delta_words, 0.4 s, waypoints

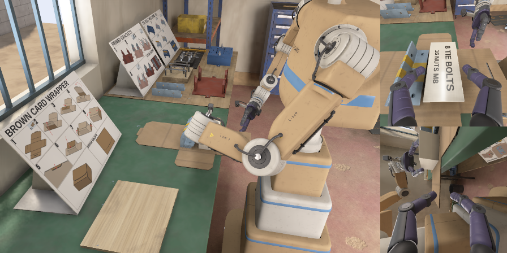R 235 661 1086, -48 25 -84, 5 96 26, 28, tips 0 -22 146, 0 22 147. L 89 610 969, 14 58 80, 98 0 -17, 79, tips 0 48 146, 0 -47 147. Base. Camera 664, 1 52 85, 100 -2 0

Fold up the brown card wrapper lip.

R right 0 tipaway 0 open 1t500500500i500501500 L left 32 up 35 near 30 tipaway 2 cw 2 tipleft 8 close 27t500488500i500515499 B500500500
